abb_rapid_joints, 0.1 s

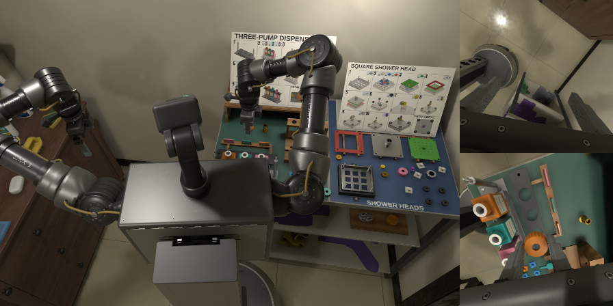R joints 119 16 -124 109 -57 18 -76, 498 -145 1054, 1 0 -100, 97 -24 0, 35. L joints 149 60 -132 128 -84 28 -113, 380 420 1166, 0 0 -100, 99 16 0, 110. Torso joints 798. Base. Camera -353 -112 2057, 59 4 -81, -1 -100 -6
T_ROB_R: MoveAbsJ [118.7,16.1,-124.4,109.1,-57.1,17.8,-76.4], vmax, fine, tool0;
T_ROB_R: g_MoveTo 34.9;
T_ROB_L: MoveAbsJ [149.0,60.2,-132.0,127.5,-83.9,27.5,-112.6], vmax, fine, tool0;
T_ROB_L: g_MoveTo 110.0;
Set_torso [798.0];
Set_base [0.0,0.0,0.0];

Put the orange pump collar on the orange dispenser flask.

T_ROB_R: MoveAbsJ [120.9,13.5,-124.1,112.1,-54.6,18.7,-92.3], vmax, fine, tool0;
T_ROB_R: g_MoveTo 31.5;
Set_base [-0.1,0.0,0.0];
